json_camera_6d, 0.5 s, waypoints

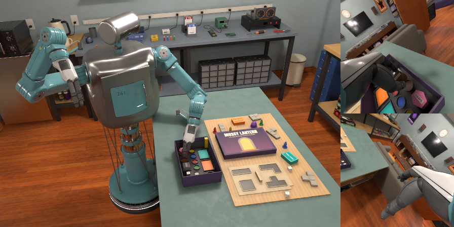R -347 -65 1005, 6 83 56, 44 48 -76, 96, tips 15 -12 123, 21 106 124, 4 106 125. L 71 183 1319, -15 86 50, 12 -48 87, 15, tips 15 -26 124, 15 -68 125, 6 -45 64. Base. Camera 958, -6 -83 -56
{"right": {"position": [-0.347, -0.065, 1.005], "rotation": [0.897, -0.290, 0.334, 0.438, 0.479, -0.761], "gripper": 0.096, "thumb": [0.015, -0.012, 0.123], "index": [0.021, 0.106, 0.124], "middle": [0.004, 0.106, 0.125]}, "left": {"position": [0.071, 0.183, 1.319], "rotation": [-0.981, -0.191, 0.028, 0.119, -0.482, 0.868], "gripper": 0.015, "thumb": [0.015, -0.026, 0.124], "index": [0.015, -0.068, 0.125], "middle": [0.006, -0.045, 0.064]}, "base": [0.000, 0.000, 0.000]}

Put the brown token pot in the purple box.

{"right": {"position": [-0.347, -0.065, 1.005], "rotation": [0.897, -0.290, 0.334, 0.438, 0.479, -0.761], "gripper": 0.096, "thumb": [0.015, -0.012, 0.123], "index": [0.021, 0.106, 0.124], "middle": [0.004, 0.106, 0.125]}, "left": {"position": [0.071, 0.197, 1.329], "rotation": [-0.981, -0.191, 0.029, 0.119, -0.482, 0.868], "gripper": 0.000, "thumb": [0.016, -0.038, 0.121], "index": [0.017, -0.056, 0.122], "middle": [0.006, -0.045, 0.063]}, "base": [0.000, 0.000, 0.000]}
